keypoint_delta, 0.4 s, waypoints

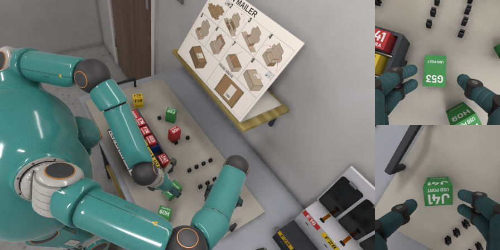R 204 896 420, 0 100 0, -95 0 32, 57, tips 0 -38 145, 12 36 147, -12 36 147. L 23 889 476, 34 88 33, 71 0 -70, 55, tips 0 36 145, 12 -36 146, -12 -36 147. Base. Camera 990, 7 76 65, 100 -10 0

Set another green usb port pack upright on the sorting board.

R500500500495500502504500499t500500500i500500500m500500500 L498533504503500497496500503t500500500i500500500m500500500 B500500500
